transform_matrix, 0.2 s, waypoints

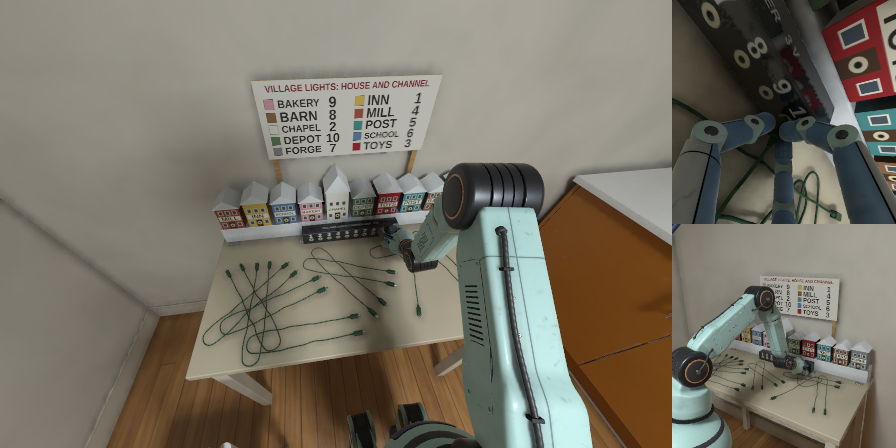R 618 -110 836, 86 -4 -51, 22 -88 43, 11, tips 0 -18 146, 4 2 140, -15 8 146. Base. Camera 54 198 1503, 69 -10 -71, -14 -99 0
matrix: 0.465 0.218 0.858 0.618 0.479 -0.877 -0.037 -0.110 0.744 0.428 -0.513 0.836; gripper: 0.011; thumb: 0.000 -0.018 0.146; index: 0.004 0.002 0.140; middle: -0.015 0.008 0.146
base: 0.000 0.000 0.000

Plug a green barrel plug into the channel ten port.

matrix: 0.465 0.218 0.858 0.606 0.479 -0.877 -0.037 -0.108 0.745 0.428 -0.512 0.847; thumb: 0.000 -0.017 0.146; middle: -0.016 0.008 0.146
base: -0.001 0.000 0.000
